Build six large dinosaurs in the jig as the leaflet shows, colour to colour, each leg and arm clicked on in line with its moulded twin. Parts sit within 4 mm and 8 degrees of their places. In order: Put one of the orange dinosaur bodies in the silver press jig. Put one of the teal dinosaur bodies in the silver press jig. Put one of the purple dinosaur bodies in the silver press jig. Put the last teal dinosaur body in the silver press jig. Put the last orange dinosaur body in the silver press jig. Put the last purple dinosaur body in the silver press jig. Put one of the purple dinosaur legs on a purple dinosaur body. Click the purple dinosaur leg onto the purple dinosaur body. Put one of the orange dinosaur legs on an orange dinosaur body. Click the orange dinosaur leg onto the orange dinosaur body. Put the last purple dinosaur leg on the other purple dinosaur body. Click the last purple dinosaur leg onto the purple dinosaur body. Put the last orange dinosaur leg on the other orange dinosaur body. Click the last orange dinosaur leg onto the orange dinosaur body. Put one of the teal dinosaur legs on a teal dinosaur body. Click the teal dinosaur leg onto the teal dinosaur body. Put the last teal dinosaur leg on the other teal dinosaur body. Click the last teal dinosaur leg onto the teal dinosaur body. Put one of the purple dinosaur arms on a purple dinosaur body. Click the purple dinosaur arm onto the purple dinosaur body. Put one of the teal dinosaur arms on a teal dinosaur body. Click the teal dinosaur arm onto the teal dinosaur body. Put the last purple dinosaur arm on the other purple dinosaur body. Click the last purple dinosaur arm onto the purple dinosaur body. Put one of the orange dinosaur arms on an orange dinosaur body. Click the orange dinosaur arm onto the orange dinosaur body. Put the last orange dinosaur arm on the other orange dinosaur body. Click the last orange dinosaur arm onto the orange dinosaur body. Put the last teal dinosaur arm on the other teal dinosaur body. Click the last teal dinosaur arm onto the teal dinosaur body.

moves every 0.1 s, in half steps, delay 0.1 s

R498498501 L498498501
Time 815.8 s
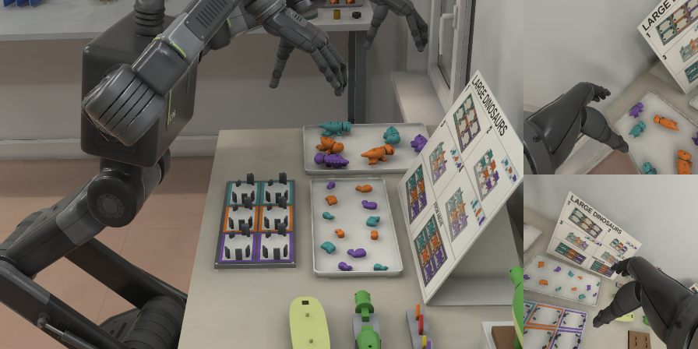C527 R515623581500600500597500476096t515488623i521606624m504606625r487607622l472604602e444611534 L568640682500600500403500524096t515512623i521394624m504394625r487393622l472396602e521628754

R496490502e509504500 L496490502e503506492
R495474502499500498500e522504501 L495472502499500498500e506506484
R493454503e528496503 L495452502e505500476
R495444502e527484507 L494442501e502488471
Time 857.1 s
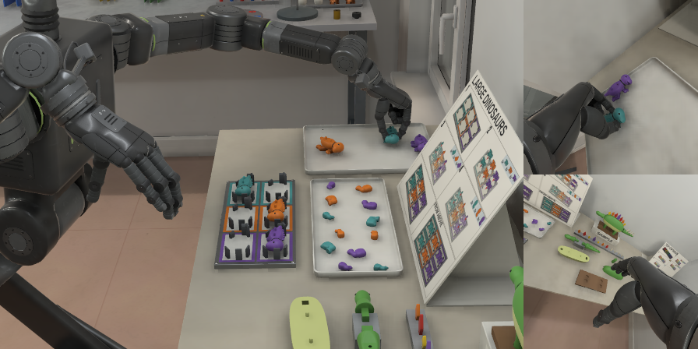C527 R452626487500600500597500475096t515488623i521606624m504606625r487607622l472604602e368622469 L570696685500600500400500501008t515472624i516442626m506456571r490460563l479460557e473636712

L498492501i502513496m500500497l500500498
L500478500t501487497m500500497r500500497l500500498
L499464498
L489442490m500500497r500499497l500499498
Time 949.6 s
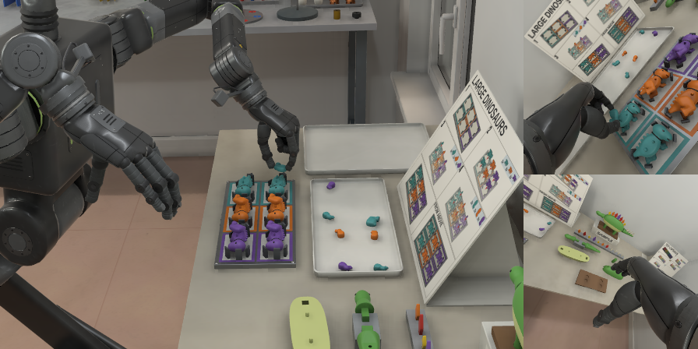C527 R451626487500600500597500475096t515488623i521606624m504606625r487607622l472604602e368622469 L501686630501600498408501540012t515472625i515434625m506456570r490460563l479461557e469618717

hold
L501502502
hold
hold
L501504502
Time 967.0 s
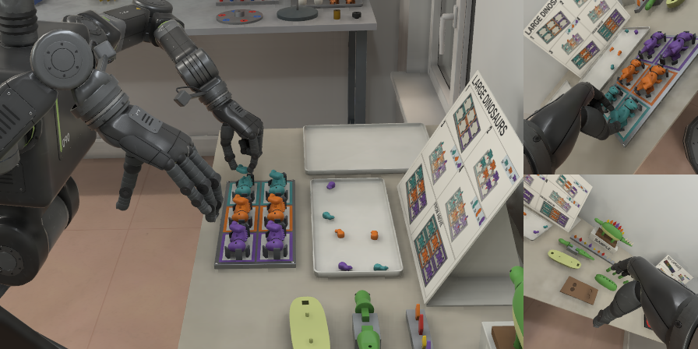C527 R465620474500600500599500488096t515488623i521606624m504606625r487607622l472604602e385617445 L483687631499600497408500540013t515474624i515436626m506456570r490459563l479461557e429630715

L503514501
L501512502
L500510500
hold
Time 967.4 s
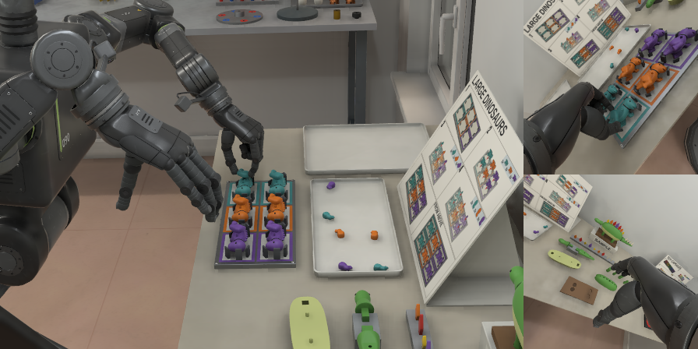C527 R465620474500600500599500488096t515488623i521606624m504606625r487607622l472604602e385616445 L483689631500600497408501540013t515474624i515436625m506456570r490459563l479461557e429631715

L500506500
hold
hold
Li500503500
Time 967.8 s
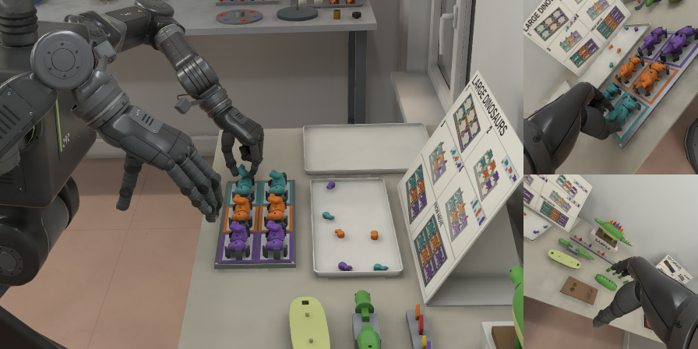C527 R465620474500600500599500488096t515488623i521606624m504606625r487607622l472604602e385617445 L483690631499600497408501540009t515471624i516439625m506456570r490459563l479461557e429631714

Li500502500
Lt500501500i500499500m500500501
Lt500504500i500495500m500500502r500500502l500500502
Lt500506500i500491500m500501503
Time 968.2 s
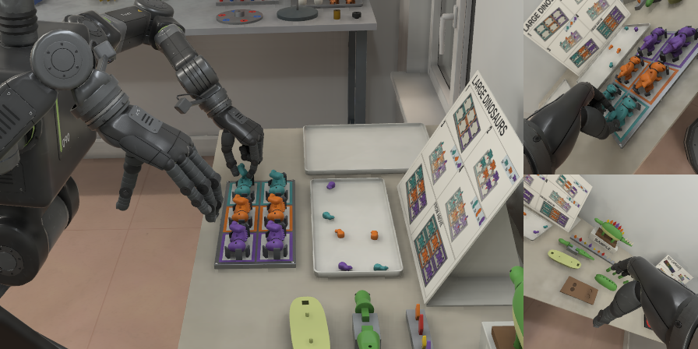C527 R465620474500600500599500488096t515488623i521606624m504606625r487607622l472604602e385617445 L483690631499600497408501540010t515472624i516438625m506456571r490459563l479461557e429631714

Lt500506501i500491501m500500502r500500502
Lm500500502r500500502l500500501
L502498499i499498500
L503494501
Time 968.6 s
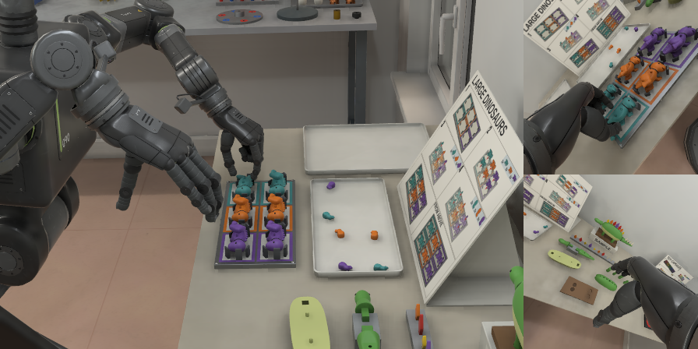C527 R465620474500600500599500488096t515488623i521606624m504606625r487607622l472604602e385617445 L483690631499600497408501540020t515478625i516429626m506457574r490459566l478461559e429631714

L503490501m500500501
L505486498
L513484494
L522486490
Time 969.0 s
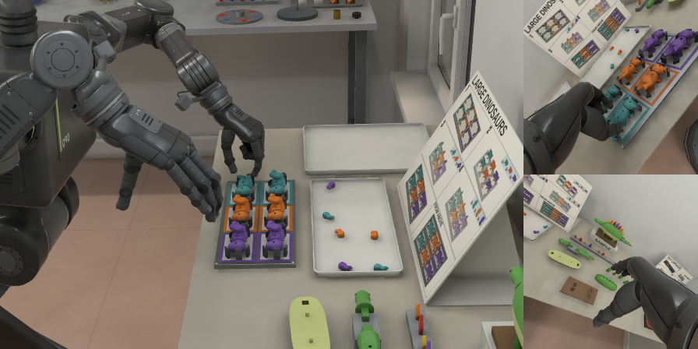C527 R465620474500600500599500488096t515488623i521606624m504606625r487607622l472604602e385617445 L484688630499600497408501540020t515478625i515429625m506457574r490459566l478461559e430631714

L526494488
L524498489
L517500494
L510504498
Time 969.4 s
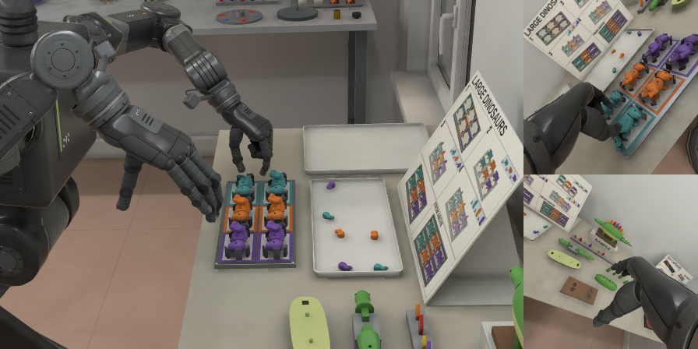C527 R465620473500600500599500488096t515488623i521606624m504606625r487607622l472604602e385617445 L488687628499600497408501540020t515478625i515429625m506457574r490459566l478461559e434633712

L503512501
L500520500
L500522500
L500516500
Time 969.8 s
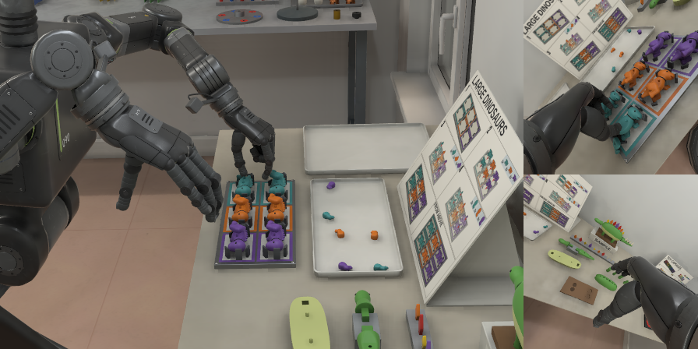C527 R465620474500600500599500488096t515488623i521606624m504606625r487607622l472604602e385616445 L489689628499600496408501540021t515478625i515429625m506457574r490459566l478461559e435634712

Lt500499500
L501500502
L501484502t501499500
L503480501t501500500
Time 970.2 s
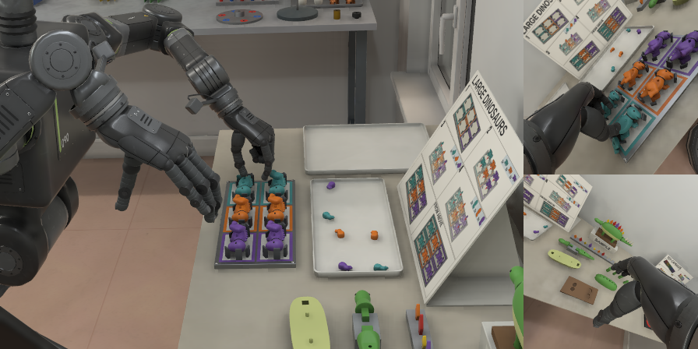C527 R465621473500600500599500488096t515488623i521606624m504606625r487607622l472604602e385617445 L488689628499600497408500540019t515477624i515429625m506457574r490459566l478461559e435634712

L501484502
hold
hold
hold
